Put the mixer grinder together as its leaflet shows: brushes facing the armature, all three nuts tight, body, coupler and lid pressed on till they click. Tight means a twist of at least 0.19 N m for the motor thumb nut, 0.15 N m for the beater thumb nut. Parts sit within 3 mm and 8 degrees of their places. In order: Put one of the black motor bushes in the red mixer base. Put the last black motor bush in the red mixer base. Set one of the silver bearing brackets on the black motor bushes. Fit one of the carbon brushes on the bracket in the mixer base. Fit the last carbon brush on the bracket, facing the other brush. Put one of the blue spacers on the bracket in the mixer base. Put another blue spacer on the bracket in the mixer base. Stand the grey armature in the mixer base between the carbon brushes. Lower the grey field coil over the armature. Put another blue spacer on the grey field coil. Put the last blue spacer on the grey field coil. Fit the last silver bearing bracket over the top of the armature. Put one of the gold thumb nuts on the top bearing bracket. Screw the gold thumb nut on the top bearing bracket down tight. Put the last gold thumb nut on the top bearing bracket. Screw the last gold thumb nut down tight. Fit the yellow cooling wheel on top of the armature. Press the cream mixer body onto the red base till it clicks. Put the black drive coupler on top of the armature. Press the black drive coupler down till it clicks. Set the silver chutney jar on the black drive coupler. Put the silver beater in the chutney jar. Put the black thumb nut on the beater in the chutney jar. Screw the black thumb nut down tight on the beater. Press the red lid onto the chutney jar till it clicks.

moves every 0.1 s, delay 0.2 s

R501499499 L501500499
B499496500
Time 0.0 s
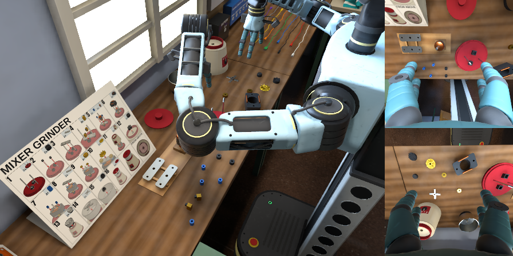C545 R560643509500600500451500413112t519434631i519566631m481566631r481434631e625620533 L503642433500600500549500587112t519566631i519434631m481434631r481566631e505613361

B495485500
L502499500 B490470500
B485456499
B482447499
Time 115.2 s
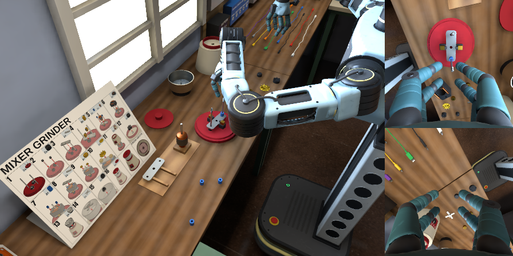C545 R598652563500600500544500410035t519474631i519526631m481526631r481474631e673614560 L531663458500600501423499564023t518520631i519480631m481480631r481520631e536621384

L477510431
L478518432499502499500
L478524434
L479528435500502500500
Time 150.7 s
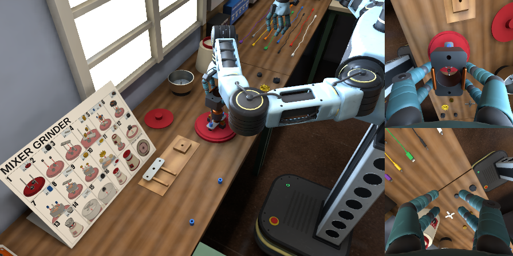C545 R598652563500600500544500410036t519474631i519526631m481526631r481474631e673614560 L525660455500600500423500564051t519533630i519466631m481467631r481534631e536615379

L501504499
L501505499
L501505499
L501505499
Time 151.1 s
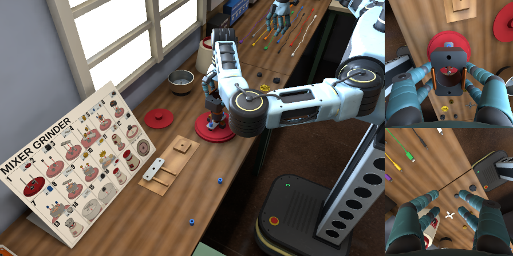C545 R598652563500600500544500410036t519474631i519526631m481526631r481474631e673614560 L525662455500600500423500564051t519533630i519466631m481467631r481534631e536615379

L501504499
L501504499
L501504499
L502504499
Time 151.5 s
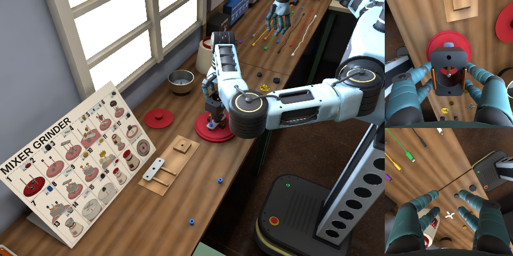C545 R598652563500600500544500410036t519474631i519526631m481526631r481474631e673614560 L525665455500600500423500564051t519533630i519466631m481467631r481534631e536616379

L502505499t500469490
L502505499
L501505499
L501504499
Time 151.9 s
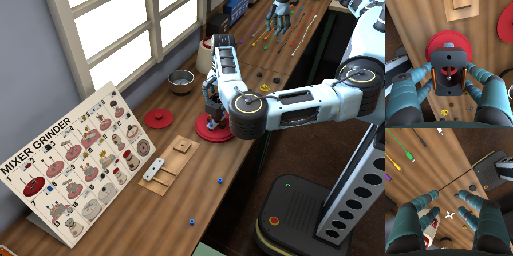C545 R598652563500600500544500410036t519474631i519526631m481526631r481474631e673614560 L525667455500600500423500564051t519533630i519466631m481467631r481534631e536617379

L501504499
L501504499
L501505499
L501504499
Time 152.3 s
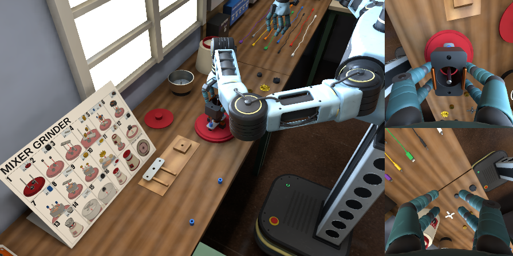C545 R598652563500600500544500410036t519474631i519526631m481526631r481474631e673614560 L525670455500600500423500564051t519533630i519466631m481467631r481534631e536618379

L501503499
hold
hold
hold
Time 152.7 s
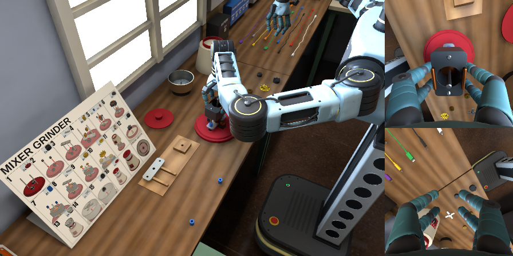C545 R598652563500600500544500410036t519474631i519526631m481526631r481474631e673614560 L525672455500600500423500564051t519533630i519466631m481467631r481534631e536619379

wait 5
L502499499
L502502499
L502507499
L502511499
L502513500
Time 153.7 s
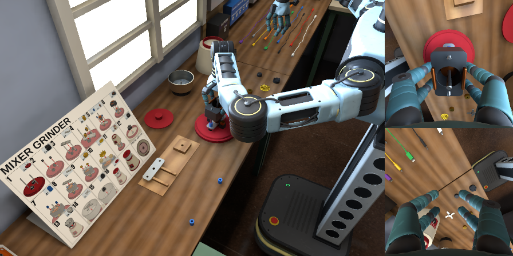C545 R598652563500600500544500410036t519474631i519526631m481526631r481474631e673614560 L525673455500600500423500564051t519533630i519466631m481467631r481534631e536620379

L502513500
L502510500
hold
L502501499
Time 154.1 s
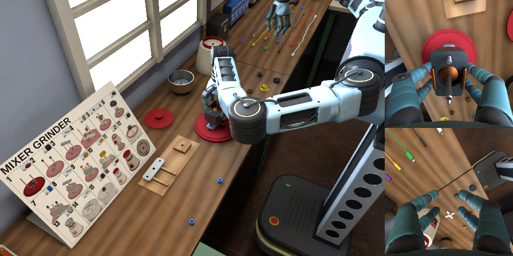C545 R598652563500600500544500410036t519474631i519526631m481526631r481474631e673614560 L525677455500600500423500564051t519533630i519466631m481467631r481534631e537621379

L502501499t500476494i500538486m500537486r500463487
Lt500492499i500514498m500514498r500487498
Lt500501500i500499500m500499500r500501500
Lt500503500i500497500m500497500r500503500
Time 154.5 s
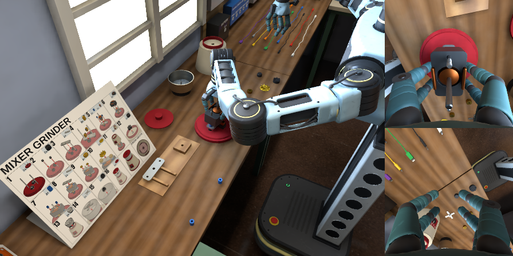C545 R598652563500600500544500410036t519474631i519526631m481526631r481474631e673614560 L525679455500600500423500564051t519533630i519466631m481467631r481534631e537622379

L501500500t500504500i500495500m500495500r500504500
Lt500505500i500495500m500494500r500504500
Lr500504500
Lt500502500i500498500m500498500r500502500
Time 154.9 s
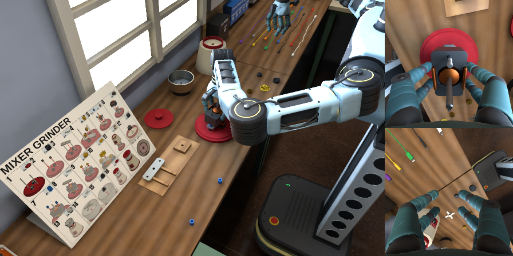C545 R598652563500600500544500410036t519474631i519526631m481526631r481474631e673614560 L525679455500600500423500564057t519537631i519463631m481464631r481537631e537622379

hold
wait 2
L501496499
L501491499
L500480498
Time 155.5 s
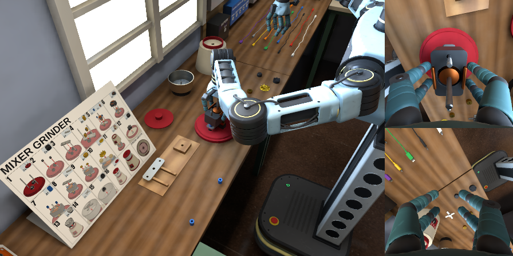C545 R598652563500600500544500410036t519474631i519526631m481526631r481474631e673614560 L525679455500600500423500564064t519540631i519460631m481460631r481540631e537622379

L500470495t500493501i500506500m500506500r500494500
L501459490t500487501i500512500m500512500r500488500
L502453482499501500500t500488500i500512500m500512500r500488500
L502457470t500488500i500512500m500512500r500488500
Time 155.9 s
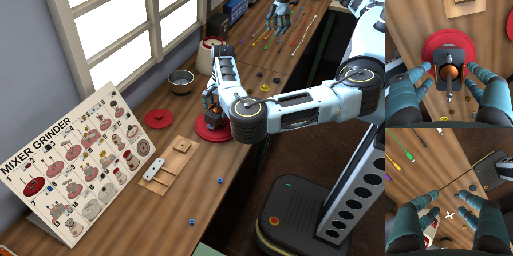C545 R598652563500600500544500410036t519474631i519526631m481526631r481474631e673614560 L525674455500600500423500564062t519539631i519461631m481461631r481540631e537620379

L502467458499502499500t500494500i500511500m500512500r500488500
L502487446500502499500t500495500i500505500m500505500r500495500
L502505438500503499500t500495500i500506500m500506500r500495500
L503522435t500496499i500505499m500505499r500496499
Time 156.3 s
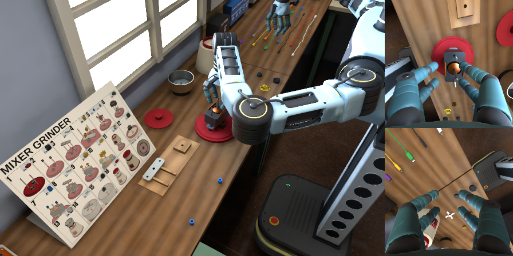C545 R598652563500600500544500410036t519474631i519526631m481526631r481474631e673614560 L526661447499600500423500564034t519525631i519474631m481474631r481526631e537616372

L503533434499503499500t500489497i500516495m500516495r500484495
L503539436t500497499i500505499m500505499r500495499
L504542437499503500500t500501501i500498501m500498501r500501501
L504543437m500493502
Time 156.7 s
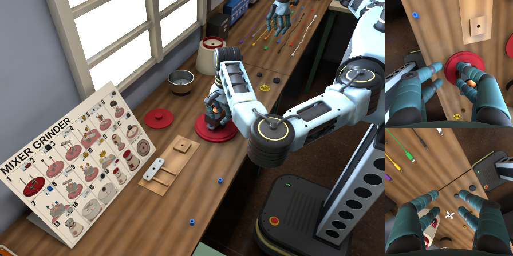C545 R598652563500600500544500410036t519474631i519526631m481526631r481474631e673614560 L526665428500600500425499566020t519519630i519482630m481482630r481519630e545615353

L504542438500502500500
L503539443500502500500
L503535450500502500500
L502527462r500501500
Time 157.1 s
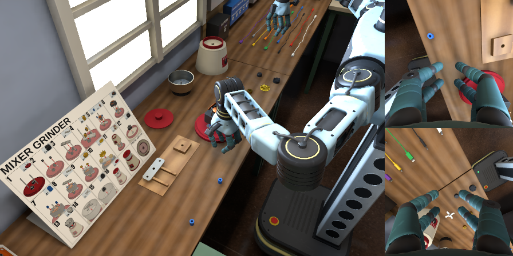C545 R598652563500600500544500410036t519474631i519526631m481526631r481474631e673614560 L527679408500600500427500568022t519519631i519481631m481481631r481519631e558613339

L502519473499501500500
L502510484
hold
hold
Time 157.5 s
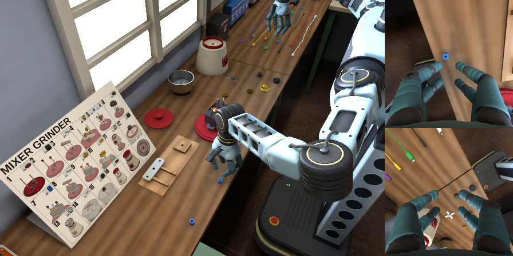C545 R598652563500600500544500410036t519474631i519526631m481526631r481474631e673614560 L527689394500600500428500570023t519520631i519480631m481480631r481520631e566610332

L501500499
hold
hold
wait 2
L500500501
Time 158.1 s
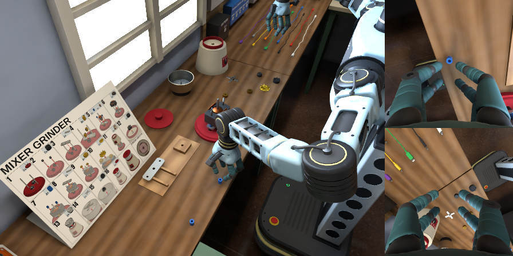C545 R598652563500600500544500410036t519474631i519526631m481526631r481474631e673614560 L528690392500600500428500570023t519520631i519480631m481480631r481520631e567610332

hold
hold
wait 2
L501502499
L501505499501500501500
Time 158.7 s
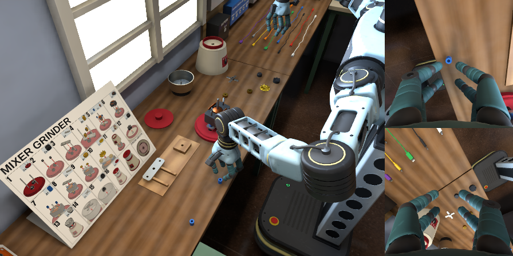C545 R598652563500600500544500410036t519474631i519526631m481526631r481474631e673614560 L527690393500600500428500570023t519520631i519480631m481480631r481520631e566610332

L501511499
L501515500
L502517500
L501517500500500500500
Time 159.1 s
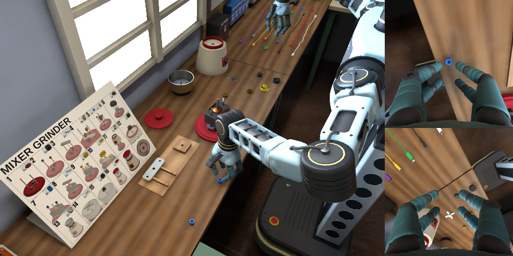C545 R598652563500600500544500410036t519474631i519526631m481526631r481474631e673614560 L527692393500600500429500570023t519520631i519480631m481480631r481520631e566610332

L501514500
L501509500
hold
hold
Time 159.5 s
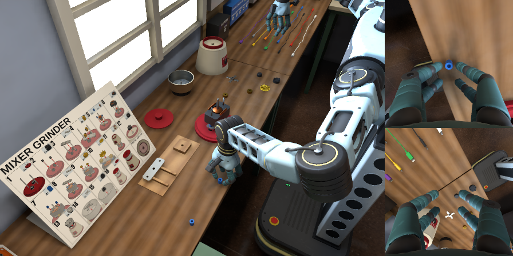C545 R598652563500600500544500410036t519474631i519526631m481526631r481474631e673614560 L528698393500600500429500570023t519520631i519480631m481480631r481520631e565612333

hold
Lt500495500i500505500m500504500r500495500
hold
Lt500495500i500506500m500504500r500495500
Lt500494500i500506500m500504500r500495500
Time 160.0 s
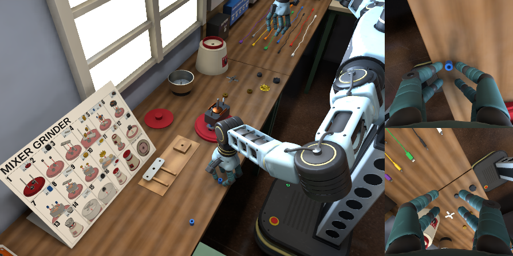C545 R598652563500600500544500410036t519474631i519526631m481526631r481474631e673614560 L528698393500600500429500570019t519517631i519482631m481482631r481518631e565612333

Lt500495500i500505500m500504500r500495500
Lt500499500i500501500m500504500r500495500
Lm500504500r500495500
Lm500504500r500495500
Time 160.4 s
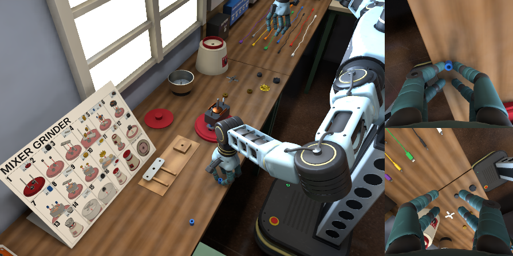C545 R598652563500600500544500410036t519474631i519526631m481526631r481474631e673614560 L528698393500600500429500570010t519513632i519486632m481486631r481512631e565612333

Lm500504500r500495500
Lm500504500r500495500
Lm500504500
Lm500505500
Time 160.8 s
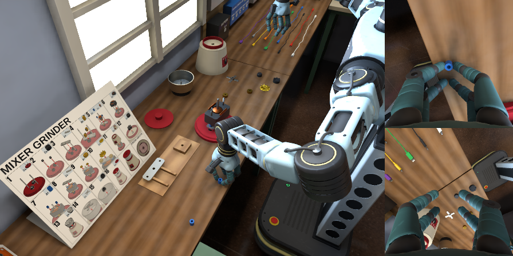C545 R598652563500600500544500410036t519474631i519526631m481526631r481474631e673614560 L528698393500600500429500570012t519514632i519486632m481491631r481507631e565612333

Lt500496498i500505498m500503498r500497498
Lt500493497i500510496m500507496r500492496
Lt500490496i500515494m500511494r500487493
Li500515494
Lm500511495
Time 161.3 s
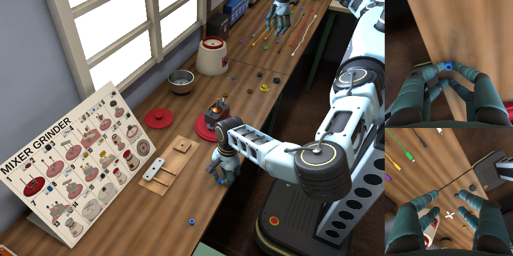C545 R598652563500600500544500410036t519474631i519526631m481526631r481474631e673614560 L528698393500600500429500570010t519512631i519486631m481493631r481505631e565612333

Lr500488494
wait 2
L501498500
L501494500
L501486503
L502478508
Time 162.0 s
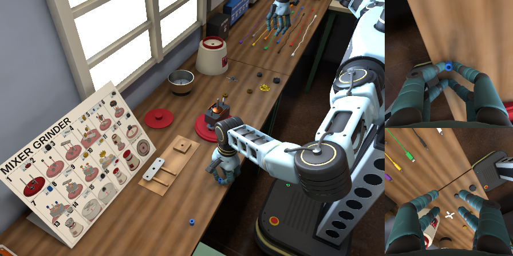C545 R598652563500600500544500410036t519474631i519526631m481526631r481474631e673614560 L528698393500600500429500570008t519512631i519487631m481493630r481504630e565612333

L503470520500499500500
L504464532
L505461546
L505460557500498500500e466509529
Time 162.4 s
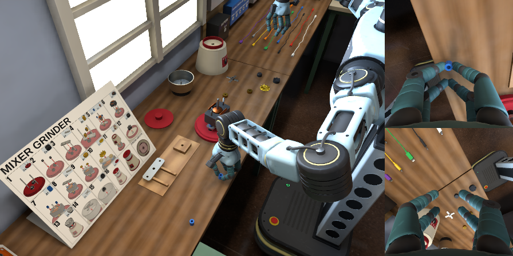C545 R598652563500600500544500410036t519474631i519526631m481526631r481474631e673614560 L528693395499600500428499570008t519512631i519487631m481493630r481504630e565611333

L506460563
L507461566500498500500
L507461567500498500500
L508461567500498500500
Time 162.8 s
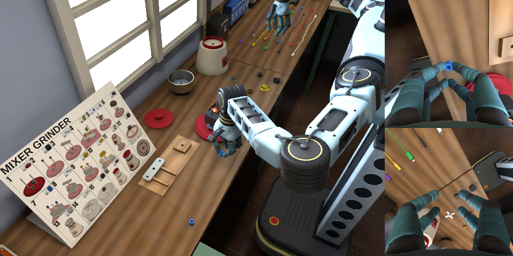C545 R598652563500600500544500410036t519474631i519526631m481526631r481474631e673614560 L529680411500600500427500568008t519512631i519487631m481493630r481504630e556614340

L508461567500498500500
L508462568500497500500
L507467568e474495566
L508474567501498500500e480494566
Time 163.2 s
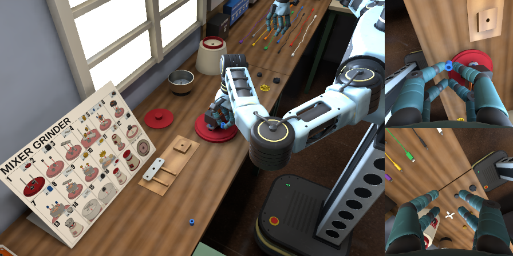C545 R598652563500600500544500410036t519474631i519526631m481526631r481474631e673614560 L531668433500600499426500567008t519512631i519487631m481493630r481504630e543616357

L507485562501498500500e486494562
L507496554501498500500
L505504540
L503508526
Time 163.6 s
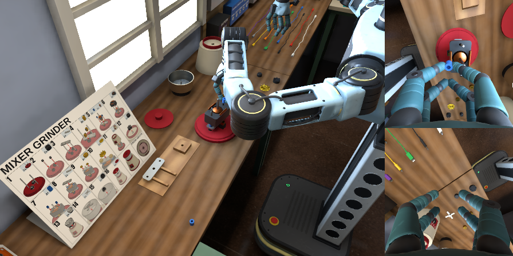C545 R598652563500600500544500410036t519474631i519526631m481526631r481474631e673613560 L533659454500600499424501565008t519512631i519487631m481493630r481504630e536615379

L502508513
L501505505
hold
hold
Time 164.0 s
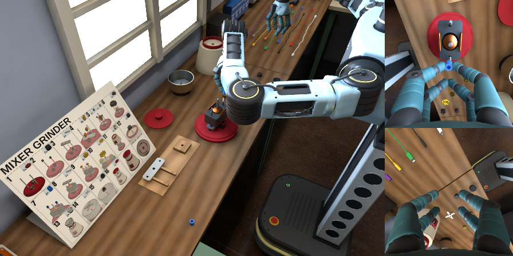C545 R598652563500600500544500410036t519474631i519526631m481526631r481474631e673614560 L534661465500600499423501564008t519512631i519487631m481493630r481504630e535615389

hold
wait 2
L500500497
hold
hold
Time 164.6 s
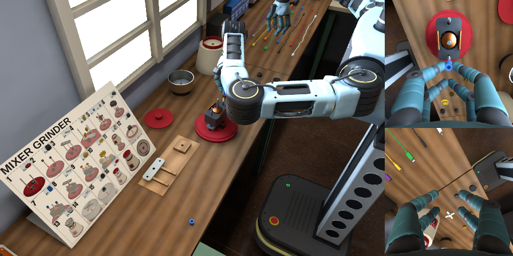C545 R598652563500600500544500410036t519474631i519526631m481526631r481474631e673614560 L534661466500600500423500564008t519512631i519487631m481493630r481504630e535615390

hold
L500499499
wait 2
L501500499
L501501499
L501503499
L500504499
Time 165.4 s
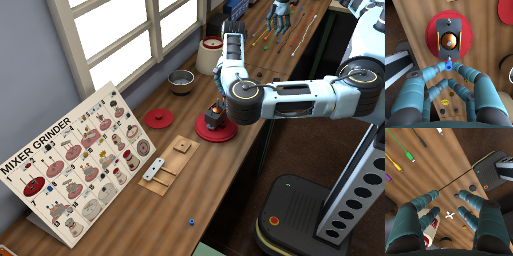C545 R598652563500600500544500410036t519474631i519526631m481526631r481474631e673614560 L534661466500600500423500564008t519512631i519487631m481493630r481504630e535615389

L500505499
L500506499
L500506499
L500506499
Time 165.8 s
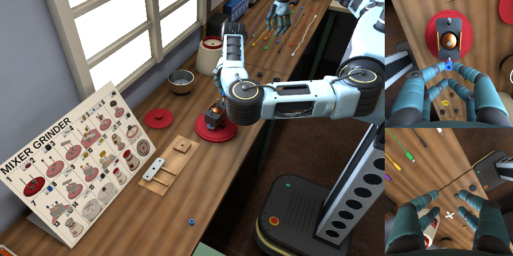C545 R598652563500600500544500410036t519474631i519526631m481526631r481474631e673614560 L534662466500600500423500564008t519512631i519487631m481493630r481504630e535616389

L500506499
L501507499
L501507499
L501507499
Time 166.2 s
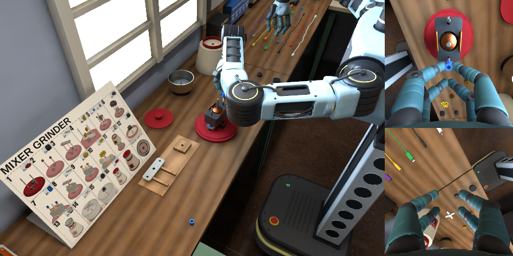C545 R598652563500600500544500410036t519474631i519526631m481526631r481474631e673614560 L534665466500600500423500564008t519512631i519487631m481493630r481504630e535617389

L500506499
L500504499
L500503499
hold
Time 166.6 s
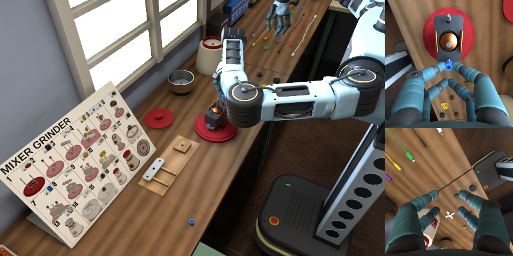C545 R598652563500600500544500410036t519474631i519526631m481526631r481474631e673614560 L534667466500600500423500564008t519512631i519487631m481493630r481504630e535618389

hold
hold
hold
L501500499
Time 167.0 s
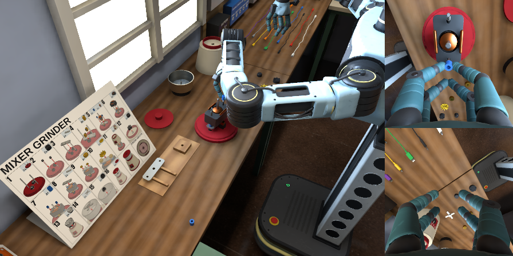C545 R598652563500600500544500410036t519474631i519526631m481526631r481474631e673614560 L534668466500600500423500564008t519512631i519487631m481493630r481504630e535618389

L501501499
L501503498
L501505498
L500506498
L500507499t499493497i500515493
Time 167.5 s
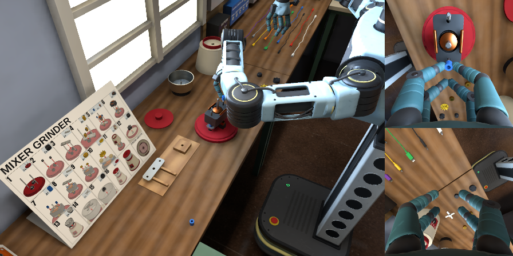C545 R598652563500600500544500410036t519474631i519526631m481526631r481474631e673614560 L534668466500600500423500564008t519512631i519487631m481493630r481504630e535618389

L500507499
L501507499
L501506499
L501505499
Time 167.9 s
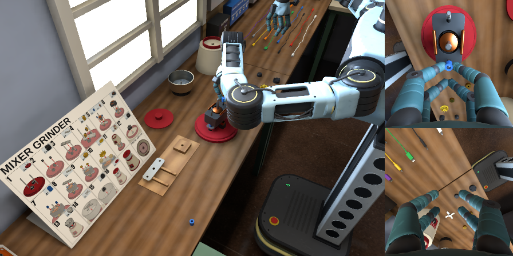C545 R598652563500600500544500410036t519474631i519526631m481526631r481474631e673614560 L534670466500600500423500564008t518512631i519488631m481493630r481504630e535619389

L500499499
Li500513495
hold
hold
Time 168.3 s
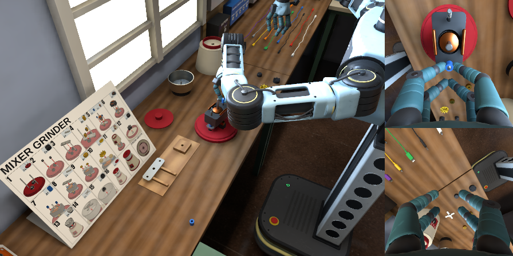C545 R598652563500600500544500410036t519474631i519526631m481526631r481474631e673614560 L534672466500600500423500564008t518512631i519488630m481493630r481504630e535620389

hold
hold
hold
L501498499
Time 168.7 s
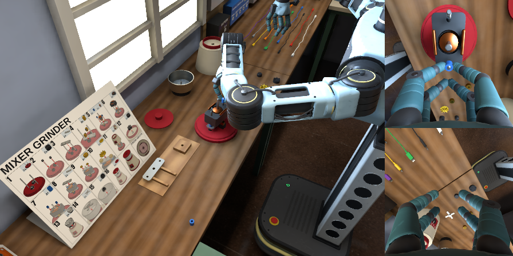C545 R598652563500600500544500410036t519474631i519526631m481526631r481474631e673614560 L534671466500600500423500564008t518512630i519488631m481493630r481504630e535619389

L501497499
L500497499
L500499498
L500502498
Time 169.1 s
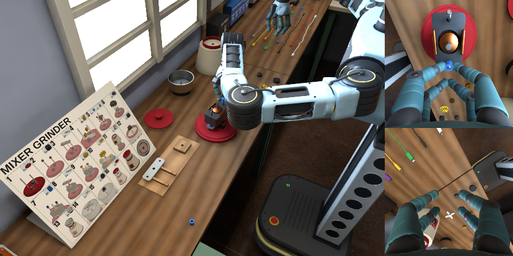C545 R598652563500600500544500410036t519474631i519526631m481526631r481474631e673614560 L534671466500600500423500564008t518512630i519488631m481493630r481504630e535619389

L500504498
L500505499
L500505499
L500499499
